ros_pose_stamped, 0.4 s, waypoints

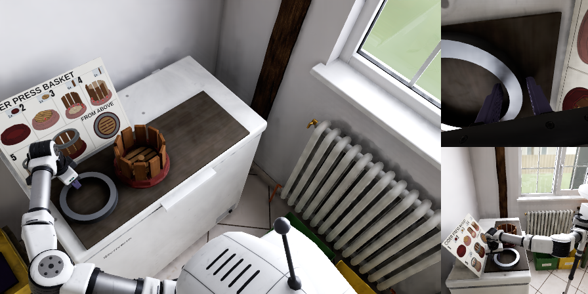R 830 125 35, 5 -17 -98, 96 26 0, 38. Base. Camera 109 158 1167, 42 -40 -82, -57 -82 11
pose: {position: {x: 0.8304, y: 0.1255, z: 0.0351}, orientation: {x: 0.605, y: 0.791, z: -0.053, w: 0.072}}
gripper: {position: 0.0379}
base: {forward: 0.0000, left: 0.0000, turn_left: 0.000}

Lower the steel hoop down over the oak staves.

pose: {position: {x: 0.8302, y: 0.1254, z: 0.0332}, orientation: {x: 0.605, y: 0.792, z: -0.050, w: 0.069}}
gripper: {position: 0.0089}
base: {forward: -0.0001, left: -0.0001, turn_left: 0.000}
